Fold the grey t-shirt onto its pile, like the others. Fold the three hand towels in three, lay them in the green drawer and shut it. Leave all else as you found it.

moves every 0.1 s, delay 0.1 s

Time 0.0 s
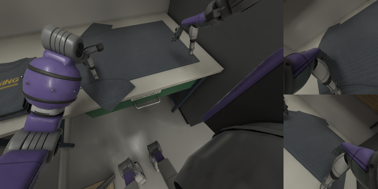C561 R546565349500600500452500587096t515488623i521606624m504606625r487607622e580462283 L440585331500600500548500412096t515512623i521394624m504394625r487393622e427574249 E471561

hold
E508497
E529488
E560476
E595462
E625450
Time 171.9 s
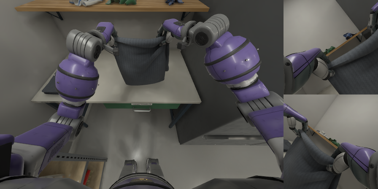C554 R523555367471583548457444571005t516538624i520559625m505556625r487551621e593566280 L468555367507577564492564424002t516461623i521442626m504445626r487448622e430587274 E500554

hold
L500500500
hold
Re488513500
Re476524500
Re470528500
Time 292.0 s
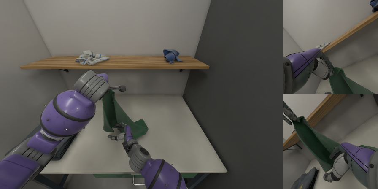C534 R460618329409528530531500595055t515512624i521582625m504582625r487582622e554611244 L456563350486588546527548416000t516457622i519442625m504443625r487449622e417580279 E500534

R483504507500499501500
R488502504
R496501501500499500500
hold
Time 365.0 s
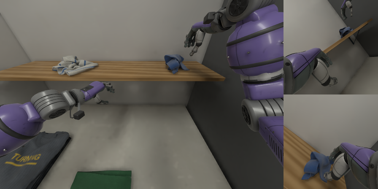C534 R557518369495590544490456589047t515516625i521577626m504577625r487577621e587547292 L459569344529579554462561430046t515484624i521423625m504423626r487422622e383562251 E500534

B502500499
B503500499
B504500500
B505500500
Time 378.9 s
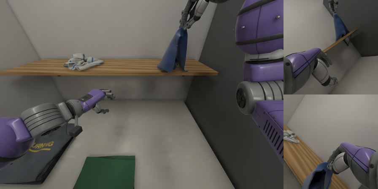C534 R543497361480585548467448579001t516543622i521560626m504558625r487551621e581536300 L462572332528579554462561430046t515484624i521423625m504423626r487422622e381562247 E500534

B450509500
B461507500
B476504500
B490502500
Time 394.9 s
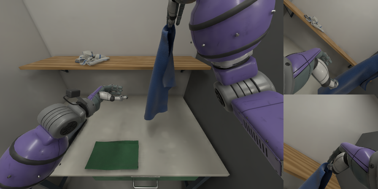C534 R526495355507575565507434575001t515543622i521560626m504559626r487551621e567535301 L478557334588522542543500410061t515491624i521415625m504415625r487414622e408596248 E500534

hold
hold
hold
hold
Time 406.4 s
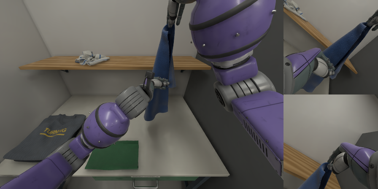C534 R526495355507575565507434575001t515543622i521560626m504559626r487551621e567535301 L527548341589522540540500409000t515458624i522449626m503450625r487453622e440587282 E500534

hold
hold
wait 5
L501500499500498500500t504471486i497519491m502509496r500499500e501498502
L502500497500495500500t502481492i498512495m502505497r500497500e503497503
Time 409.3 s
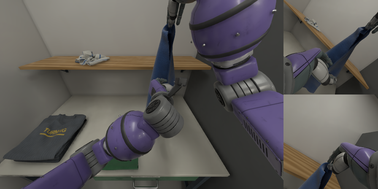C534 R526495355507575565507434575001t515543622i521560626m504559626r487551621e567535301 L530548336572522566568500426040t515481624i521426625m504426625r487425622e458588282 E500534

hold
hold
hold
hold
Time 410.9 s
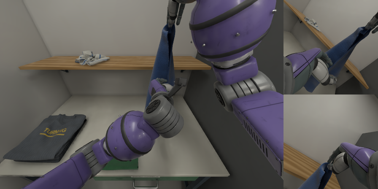C534 R526495355507575565507434575001t515543622i521560626m504559626r487551621e567535301 L530548336572522566568500426040t515481624i521426625m504426625r487425622e458588282 E500534

L507500505e503496503
L509500506e506496503
L509501506e506496502
L508501506e504495504
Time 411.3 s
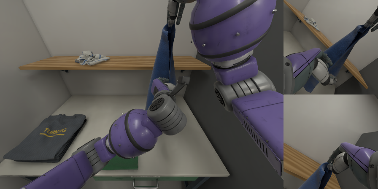C534 R526495355507575565507434575001t515543622i521560626m504559626r487551621e567535301 L533548338572522566568500426040t515481624i521426625m504426625r487425622e459587283 E500534

L507500506e502492506
L504500504e500495504
Le500498502
hold
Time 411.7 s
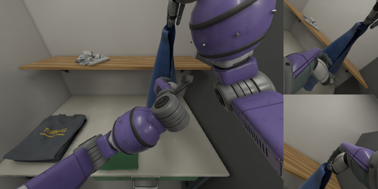C534 R526495355507575565507434575001t515543622i521560626m504559626r487551621e567535301 L535548340572522566568500426040t515481624i521426625m504426625r487425622e460585285 E500534

hold
hold
hold
hold
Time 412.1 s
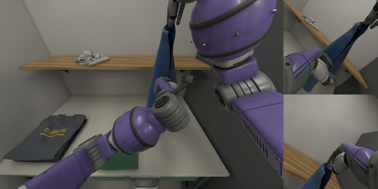C534 R526495354507575565507434575001t515543622i521560626m504559626r487551621e567535301 L535548340572522566568500426040t515481624i521426625m504426625r487425622e460585285 E500534

hold
hold
hold
hold
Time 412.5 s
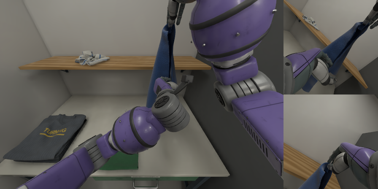C534 R526495354507575565507434575001t515543622i521560626m504559626r487551621e567535301 L535548340572522566568500426040t515481624i521426625m504426625r487425622e460585285 E500534

hold
hold
hold
hold
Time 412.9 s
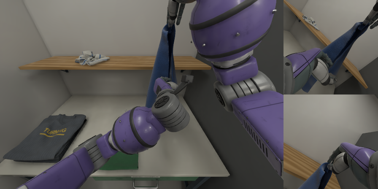C534 R526495354507575565507434575001t515543622i521560626m504559626r487551621e567535301 L535548340572522566568500426040t515481624i521426625m504426625r487425622e460585285 E500534

hold
hold
hold
hold
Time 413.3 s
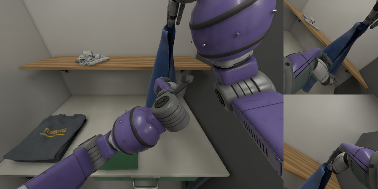C534 R526495354507575565507434575001t515543622i521560626m504559626r487551621e567535301 L535548340572522566568500426040t515481624i521426625m504426625r487425622e460585285 E500534

hold
hold
hold
hold
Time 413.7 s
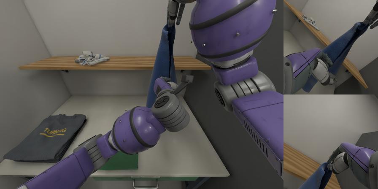C534 R526495354507575565507434575001t515543622i521560626m504559626r487551621e567535301 L535548340572522566568500426040t515481624i521426625m504426625r487425622e460585285 E500534

hold
hold
hold
hold
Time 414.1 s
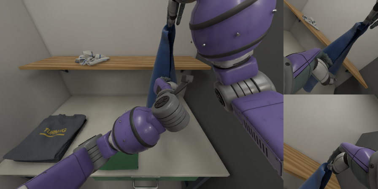C534 R526495354507575565507434575001t515543622i521560626m504559626r487551621e567535301 L535548340572522566568500426040t515481624i521426625m504426625r487425622e460585285 E500534

hold
hold
hold
L495500496500505500500t500501500i500498500m500499500r500499500
L488500493499511501500t500503500i500497500m500498500r500497500
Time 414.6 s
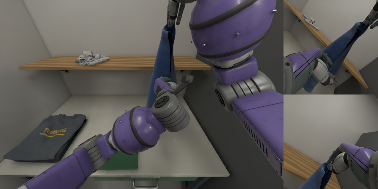C534 R526495354507575565507434575001t515543622i521560626m504559626r487551621e567535301 L535548340572522566568500426040t515481624i521426625m504426625r487425622e460585285 E500534

L482500492499514502500
R499500501 L479500492499514502500i500498500m500498500e460501498
L478500493499514501500t501502500m500498500r500498500
L477500495499514501500t501503500i500498500m500497500r500498500
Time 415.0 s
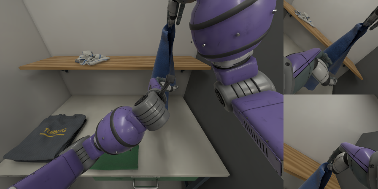C534 R526495355507575565507434575001t515543622i521560626m504559626r487551621e567535301 L529548336581524553554501416045t514483624i521423625m504424625r487423622e448586284 E500534

L475501496499515502500i500498500r500498500
R499500501 L473501497499514502500i500497500m500498500r500498500
R499501502500499500500 L470502497499510503500t500502500m500498500r500498500e455489490
R499502502500496500500 L467504498498506504500t500502500i500498500m500498500r500497500e457488488
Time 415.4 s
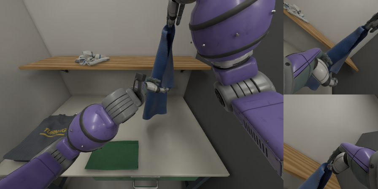C534 R526495355507575565507434575001t515543622i521560626m504559626r487551621e567535301 L520548334590527535536500407050t515486624i521421625m504421625r487421622e430585281 E500534

R498503502500495500500 L463508498498504505500t500502500i500498500m500498500e455488483
R496505503499495500500 L460513499498503505500t500502500i500498500m500498500r500498500e453489476
R494506504499495500500 L456516499499503505500t500502500i500498500m500498500r500498500e451487470
R493506504499495500500 L457517499499504505500t500502500i500498500m500498500e453484468
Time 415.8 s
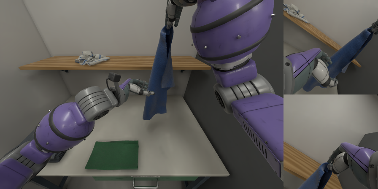C534 R525497356503576565503435576001t515543622i521560626m504559626r487551621e567537301 L505552333590533528530500405054t515488624i521418625m504418625r487418622e411580274 E500534

R492507505499495501500 L458518500498504505500t500502500i500498500m500498500r500498500
R491508505499494501500 L461517501498503505500t500502500
R488509507500494500500 L464516501
R484511509500493499500 L466516502499500502500
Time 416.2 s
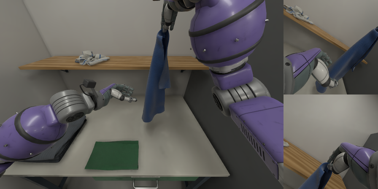C534 R522499358497577564497436577001t516543622i521560626m504559626r487551621e567539301 L488559332589540523525500403058t515490624i521416625m504416625r487416622e394573261 E500534

R477512511499493500500 L466516505
R472513513499493500500 L465516508500499501500
R468516514499493500500 L465517509500499501500
R465517515499493500500e490502501 L466517510500499502500
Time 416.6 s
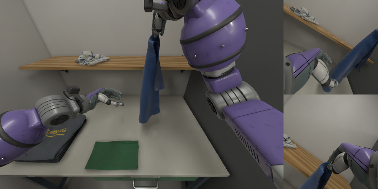C534 R513504362492577563490437577001t516543622i521560626m504559625r487551621e563543301 L474566334588542523526500403059t515491624i521416625m504416625r487416622e384566250 E500534

R464518515499493500500e497496501 L468517510499498502500
R466518515499493500500e500492500 L471517510
R470520513499493500500e497499501 L475517509
R474519511499493500500 L479516508500499501500
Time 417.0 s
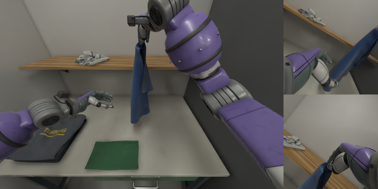C534 R499512368486579560482438577001t516543622i520560626m504558625r487551621e560542302 L460573338587544524527500404059t515491624i521416625m504416625r487415622e380559244 E500534

R481521509499493500500 L485517506
R488520506499493500500 L491515504500498502500
R496521502 L497514502
R502521498499501500500 L501514500499498502500
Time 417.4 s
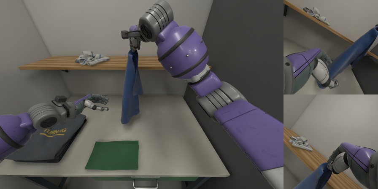C534 R490520372481580557474440575001t516543622i520560626m504558625r487551621e558545302 L454579341586545526529500404059t515491624i521416625m504416625r487415622e379558242 E500534

R507522496499503500500 L504514499499498502500
R511523495498504500500 L505514498500498502500
R514524493498504500500 L507514498500498501500
R515524492498504499500 L508514498499498502500e505512500
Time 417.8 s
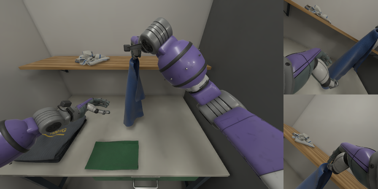C534 R492529371482581556476441577001t516543622i520560626m504558625r487551621e561552300 L455585341584547528531500405059t515491624i521416625m504416625r487415622e381562242 E500534

R515523492498503499500 L509512498
R515521492498503499500 L509512497499498502500
R516521492498505500500 L511514496
R516519491498506500500 L513512495500498500500
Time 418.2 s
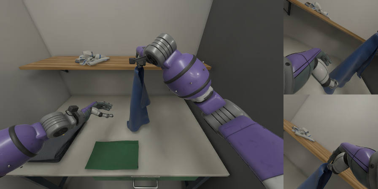C534 R498539368486582555479443580001t516543622i520560626m504558625r487551621e566558297 L458591340582549529533500406059t515491624i521416625m504416625r487415622e383568242 E500534

R517519491498507500500 L516512493
R518518490498507499500 L518512491500499500500
R519517489498507499500e514508492 L520511490500499500500
R519516489499507500500 L521511489500498500500
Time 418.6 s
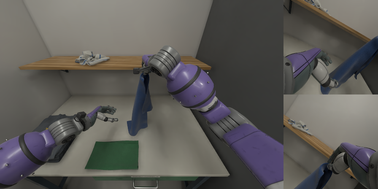C534 R505547364491584554487445582001t516543622i520560626m504558625r487551621e570564294 L464596337581550531535500406059t515491624i521416625m504416625r487415622e387576241 E500534

R519515490499507500500 L522511488
R519515490498507500500 L523511487500499500500
R517513491498507499500 L522509488500499500500
R516511492498507499500 L521509489500498500500
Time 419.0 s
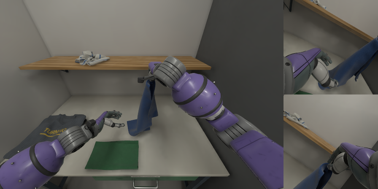C534 R513553359496584553495447584001t516543622i520560626m504558625r487551621e576568290 L473600333581550532537500407059t515491624i521416625m504416625r487415622e394586238 E500534

R514510493498506500500 L521509490500498500500
R514509494498505500500 L521508490501498499500
R513508494499505500500 L520507491501497499500e519518493
R512507494499505500500 L520507491500497499500e520517492
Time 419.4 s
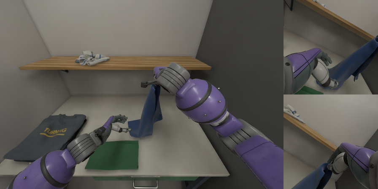C534 R520558356501586552502448586001t515543622i521559626m504558625r487551621e579570288 L481604329580549535540500408059t515491624i521416625m504416625r487415622e402594235 E500534

R511506495498504500500 L519507491500497499500e522517491
R511506495498504500500 L519507491501497498500e523517489
R510507496498504500500 L520507491
R509504496499504500500 L520505491501498499500
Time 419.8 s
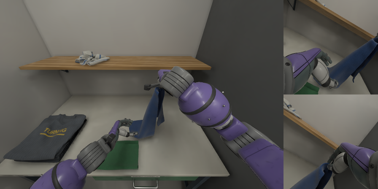C534 R525561354504587549507450586001t515543622i521559626m504558625r487551621e581572286 L489607325579547539544500410059t515491624i521416625m504416625r487415622e411601232 E500534

R508502497499504500500 L519504491501497499500
R507503497498504500500 L518505492500497499500
R505502498 L512503495500498499500
hold
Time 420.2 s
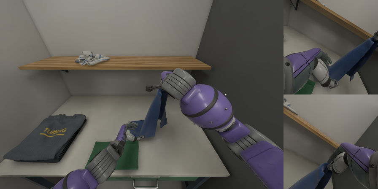C534 R528562352506588548513452587001t515543622i521559626m504558625r487551621e582572285 L497608321578546542547500412059t515491624i521416625m504416625r487415622e420607227 E500534

hold
hold
hold
hold
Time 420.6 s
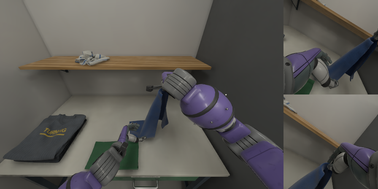C534 R529562352507588547513452587001t515543622i521559626m504558625r487551621e582572285 L498609321578545543548500412059t515491624i521416625m504416625r487415622e422608226 E500534

hold
hold
hold
hold
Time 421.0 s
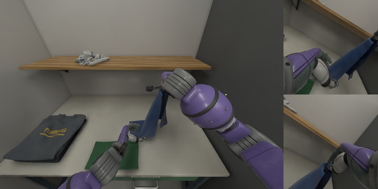C534 R529562352507588547513452587001t515543622i521559626m504558625r487551621e582572285 L498609321578545543548500412059t515491624i521416625m504416625r487415622e422608226 E500534

hold
hold
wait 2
R505500499500501500500 L507501500500499499500
R509500499500502500500 L514501499501499498500t500499500
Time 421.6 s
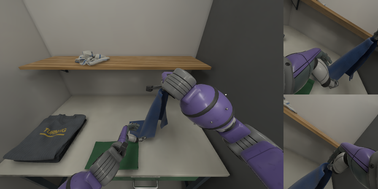C534 R529562352507588547513452587001t515543622i521559626m504558625r487551621e582572285 L498609321578545543548500412059t515491624i521416625m504416625r487415622e422608226 E500534

R512500498500503500500e509497496 L518501498501498498500
R512500498500503500500 L517500498501498498500i500501500m500501500r500501500
R512499499 L517501499501498498500
R511501499500502500500 L517502499502498498500
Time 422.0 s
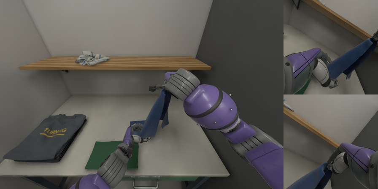C534 R533562352508588547516452586001t515543622i521559626m504558625r487551621e585572284 L504609321578543545550500413059t515490624i521416625m504416625r487416622e430610225 E500534

R511500499500503500500 L518501498502498498500e519505496
R512499498500503500500 L518501498501498498500t500499500
R512499498500502500500 L517500499501498498500e514503501
R512499499500502500500 L517500499501498498500r500501500e511501504
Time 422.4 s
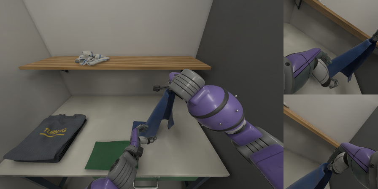C534 R538562351510588546519452586001t515543622i521559626m504558625r487551621e587572282 L512609320578540548552500415058t515490624i521417625m504417625r487416622e438612223 E500534

R512500499500503500500 L517501499501498498500i500501500m500501500e507501507
R511500499 L516501499501499498500e507501507
R507501499 L510501499501499499500e504501505
L504500499
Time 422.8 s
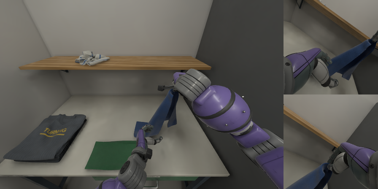C534 R543562351511588546522452585001t515543622i521559626m504558625r487551621e590572280 L519610320578537550554500416057t515489624i521418625m504417625r487417622e442613225 E500534

hold
hold
hold
hold
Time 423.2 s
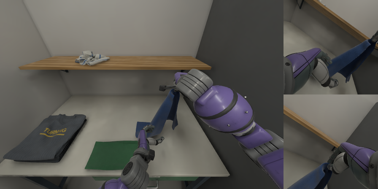C534 R543562350511588546522452585001t515543622i521559626m504558625r487551621e591572279 L520610320578536551555500416056t515489624i521418625m504418625r487417622e442613225 E500534

hold
hold
hold
hold
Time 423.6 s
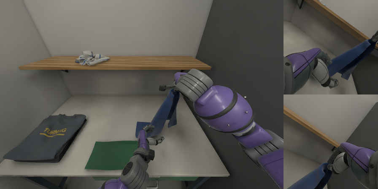C534 R543562350511588546522452585001t515543622i521559626m504558625r487551621e591572279 L520610320578536551555500416056t515489624i521418625m504418625r487417622e442613225 E500534

hold
hold
hold
hold
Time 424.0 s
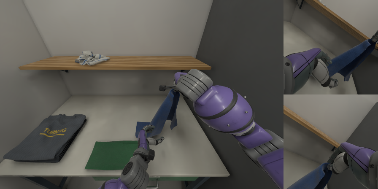C534 R543562350511588546522452585001t515543622i521559626m504558625r487551621e591572279 L520610320578536551555500416056t515489624i521418625m504418625r487417622e442613225 E500534

hold
hold
hold
hold
